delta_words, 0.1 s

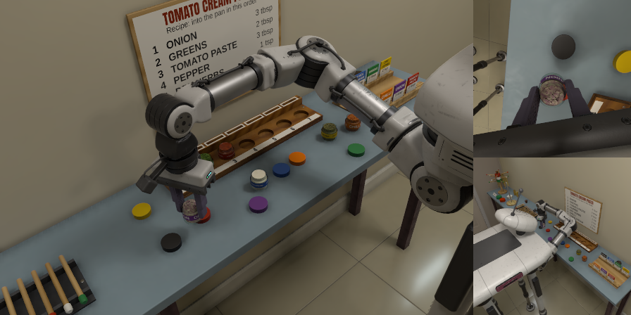R -140 587 564, 1 100 -1, -91 1 41, 40. Base. Camera 1379, -5 63 77, 100 8 0

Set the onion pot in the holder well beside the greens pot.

R left 12 up 2 away 45 cw 10 close 10 B500500500
